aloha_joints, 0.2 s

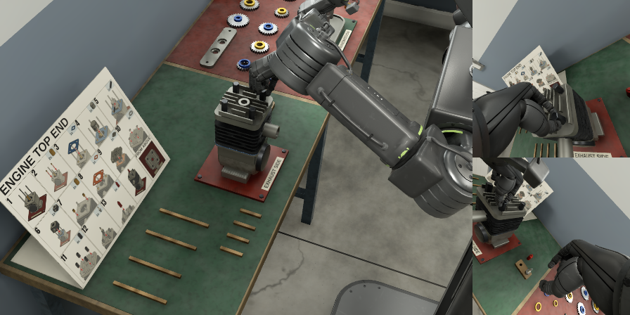R joints 129 81 -125 128 75 -58 36, 455 -289 1072, 0 0 -100, 97 26 0, 15, tips 13 20 104, 13 58 105, 5 37 62, -8 34 55, -18 33 50. L joints 116 -8 -117 90 83 -81 122, 500 -83 1042, 3 3 -100, -90 -44 -3, 5, tips 11 -25 105, 13 -47 106, 6 -38 58, -8 -34 53, -18 -35 47. Torso joints 759. Base. Camera 150 930 1954, 26 -63 -73, -92 -38 1
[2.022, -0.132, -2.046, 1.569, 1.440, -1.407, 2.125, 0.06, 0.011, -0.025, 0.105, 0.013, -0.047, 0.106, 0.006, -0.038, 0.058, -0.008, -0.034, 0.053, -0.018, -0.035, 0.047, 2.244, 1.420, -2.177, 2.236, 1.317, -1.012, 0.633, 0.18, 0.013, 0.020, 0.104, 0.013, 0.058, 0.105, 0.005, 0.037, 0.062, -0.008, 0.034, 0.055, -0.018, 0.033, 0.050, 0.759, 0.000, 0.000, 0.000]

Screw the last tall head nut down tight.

[2.023, -0.130, -2.046, 1.572, 1.440, -1.407, 2.126, 0.00, 0.011, -0.040, 0.101, 0.016, -0.035, 0.101, 0.006, -0.038, 0.057, -0.008, -0.034, 0.053, -0.018, -0.035, 0.047, 2.244, 1.419, -2.177, 2.238, 1.316, -1.013, 0.635, 0.18, 0.012, 0.020, 0.104, 0.012, 0.058, 0.105, 0.005, 0.037, 0.062, -0.008, 0.034, 0.055, -0.018, 0.033, 0.050, 0.759, 0.000, 0.000, 0.000]
